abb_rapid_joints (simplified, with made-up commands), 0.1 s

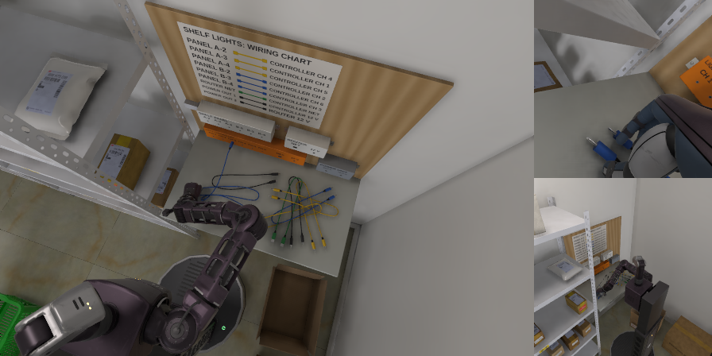R joints 85 17 -118 112 28 -64 99, 454 57 876, 6 2 -100, 93 37 6, 12, tips 13 22 104, 13 56 106, 5 37 63, -9 34 55, -18 33 50. Torso joints 697. Base. Camera 250 -314 1977, 31 10 -94, 31 -95 1
MoveAbsJ [85.0,16.7,-118.5,111.7,27.8,-63.5,98.9], v10, fine, tool0;
g_MoveTo 12.0;
Set_thumb [12.7,21.9,104.4];
Set_index [13.0,56.3,105.6];
Set_middle [5.3,36.7,62.6];
Set_ring [-8.7,34.1,55.3];
Set_little [-17.7,32.7,49.8];
Set_torso [696.9];
Set_base [0.0,0.0,0.0];

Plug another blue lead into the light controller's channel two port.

MoveAbsJ [83.3,16.4,-118.7,110.3,26.2,-63.1,99.1], v80, fine, tool0;
g_MoveTo 12.1;
Set_thumb [13.1,21.7,104.7];
Set_index [12.9,56.5,105.6];
Set_middle [5.3,36.6,62.0];
Set_ring [-8.7,34.1,55.4];
Set_little [-18.2,32.7,49.9];
Set_base [0.2,0.0,0.0];
